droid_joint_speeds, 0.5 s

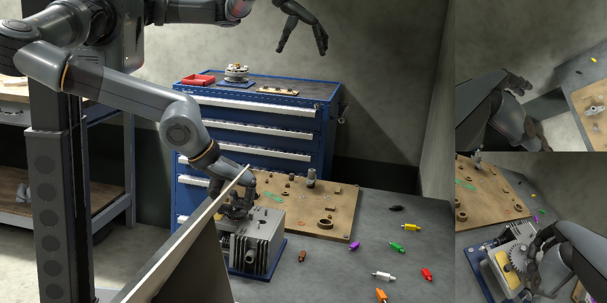R joints -25 83 4 105 91 -34 -15, 472 -509 87, 3 3 -100, 96 27 4, 0, tips 17 36 107, 25 57 109, 6 44 69, -13 40 61. L joints 80 39 -57 104 55 -95 73, 606 -12 363, 0 0 -100, -100 0 0, 96, tips 17 13 122, 29 -106 123, 6 -107 125, -18 -107 121. Torso joints 746. Base. Camera 523 -1417 522, -7 95 -32, 99 9 4

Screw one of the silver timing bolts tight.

[0.07, -0.59, -0.07, 0.31, -1.99, -0.68, 2.27, 1.00, 0.000, 0.000, 0.000, 0.000, 0.000, 0.000, 0.000, 0.000, -0.009, 0.000, 0.002, -0.007, 0.00, 0.00, 0.00, 0.00, 0.00, 0.00, 0.00, 0.00, 0.000, 0.000, 0.000, 0.000, 0.000, 0.000, 0.000, 0.000, 0.000, 0.000, 0.000, 0.000, 0.000, 0.000, 0.000, 0.000]
